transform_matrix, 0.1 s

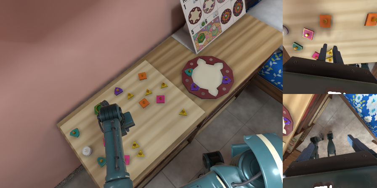R 371 -190 1053, 0 0 -100, 0 -100 0, 110. L 255 584 908, 1 -1 -100, 30 -95 1, 20. Base. Camera 37 441 1668, 45 7 -89, -8 -99 -11
right matrix: 1.000 0.000 0.000 0.371 0.000 -1.000 0.001 -0.190 0.000 -0.001 -1.000 1.053; gripper: 0.110
left matrix: 0.952 0.304 0.013 0.255 0.304 -0.953 -0.007 0.584 0.010 0.010 -1.000 0.908; gripper: 0.020
base: 0.000 0.000 0.000

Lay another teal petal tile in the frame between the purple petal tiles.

right matrix: 1.000 0.000 0.000 0.371 0.000 -1.000 0.001 -0.189 0.000 -0.001 -1.000 1.053
left matrix: 0.958 0.288 0.013 0.220 0.288 -0.958 -0.007 0.625 0.010 0.010 -1.000 0.908
